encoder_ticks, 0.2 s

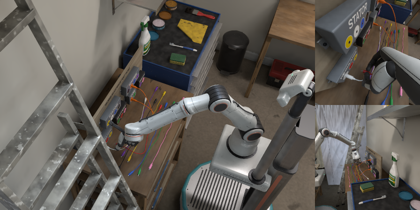R joints -33 33 88 -48 68 130, 671 286 71, 35 32 -88, 0 -94 -34, 0, tips 25 52 154, 26 78 157, 9 65 89, -14 62 79, -32 60 72. Torso joints 517. Base. Camera 177 1174 1737, 20 -58 -79, -92 -38 5
1668,2429,3046,1505,2826,3523,0,25,52,154,26,78,157,9,65,89,-14,62,79,-32,60,72,517,0,0,2048

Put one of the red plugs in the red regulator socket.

1668,2428,3046,1505,2826,3522,0,26,57,151,26,74,155,9,65,89,-15,61,80,-31,60,72,517,0,0,2048
